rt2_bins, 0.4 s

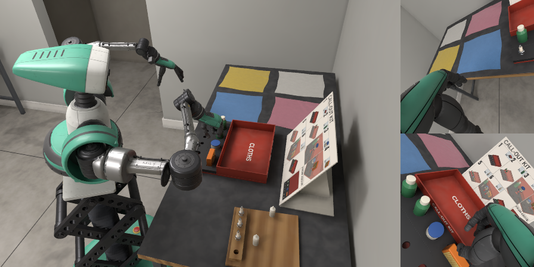R 500 -51 136, 2 0 -100, 98 -17 2, 15, tips 15 26 124, 15 68 125, 6 43 74, -10 40 66, -21 39 60. L 420 357 190, 0 0 -100, -100 1 0, 96, tips 15 12 123, 21 -106 124, 4 -106 125, -13 -107 122, -28 -104 102. Base. Camera 174 -1024 975, 21 75 -63, 95 -31 -5

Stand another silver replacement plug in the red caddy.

0 110 60 128 130 131 130 215 128 128 128 128 128 128 128 128 128 128 128 128 128 128 128 128 128 128 128 128 128 0 128 128 128 128 128 128 128 128 128 128 128 128 128 128 128 128 128 128
